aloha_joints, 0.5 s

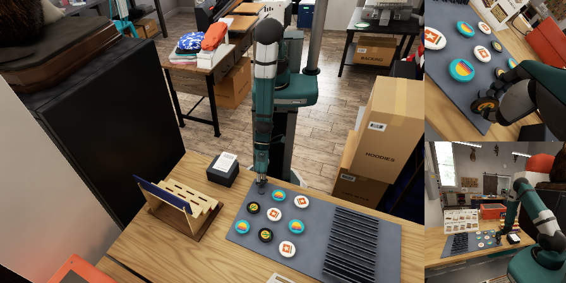R joints 4 40 135 -31 0, 489 -18 944, 0 0 -100, 100 -8 0, 24, tips 15 27 124, 24 60 125, 6 70 125. Torso joints 782. Base. Camera 1194 41 1845, -69 -26 -68, -23 96 -13
[0.077, 0.693, 2.355, -0.549, -0.002, 0.25, 0.015, 0.027, 0.124, 0.024, 0.060, 0.125, 0.006, 0.070, 0.125, 0.782, 0.000, 0.000, 0.000]

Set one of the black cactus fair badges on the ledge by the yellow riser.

[0.078, 0.693, 2.359, -0.551, -0.002, 0.22, 0.015, 0.026, 0.124, 0.024, 0.052, 0.125, 0.006, 0.070, 0.125, 0.782, 0.000, 0.000, 0.000]
